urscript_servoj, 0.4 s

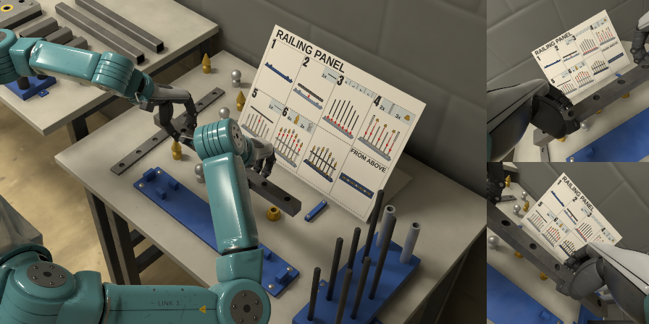R joints 70 36 -41 108 40 -99 44, 586 -208 184, 0 0 -100, 100 -1 0, 19, tips 15 29 124, 24 63 125, 7 64 125. L joints 97 21 -81 97 54 -76 82, 587 -3 186, 0 -26 -96, -100 0 0, 19, tips 16 -28 124, 22 -62 126, 5 -63 125. Torso joints 216. Base. Camera -44 -760 1117, 51 47 -73, 67 -74 0
servoj([1.2187, 0.6286, -0.7173, 1.8922, 0.7043, -1.7224, 0.7761]) # right
rq_move(204) # right
set_thumb([0.015, 0.029, 0.124]) # right
set_index([0.024, 0.063, 0.125]) # right
set_middle([0.007, 0.064, 0.125]) # right
servoj([1.7004, 0.3702, -1.4110, 1.6992, 0.9365, -1.3233, 1.4375]) # left
rq_move(204) # left
set_thumb([0.016, -0.028, 0.124]) # left
set_index([0.022, -0.062, 0.126]) # left
set_middle([0.005, -0.063, 0.125]) # left
set_torso([0.216])
set_base([0.000, 0.000, 0.0000])

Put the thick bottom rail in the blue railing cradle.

servoj([1.1441, 0.6605, -0.7208, 1.9539, 0.6769, -1.6918, 0.8041]) # right
rq_move(243) # right
set_thumb([0.018, 0.056, 0.114]) # right
set_index([0.022, 0.049, 0.120]) # right
set_middle([0.006, 0.051, 0.119]) # right
servoj([1.6511, 0.3846, -1.4337, 1.7548, 0.8756, -1.3155, 1.4861]) # left
rq_move(243) # left
set_thumb([0.018, -0.055, 0.114]) # left
set_index([0.020, -0.043, 0.118]) # left
set_middle([0.004, -0.055, 0.121]) # left
set_base([0.000, 0.000, -0.0003])
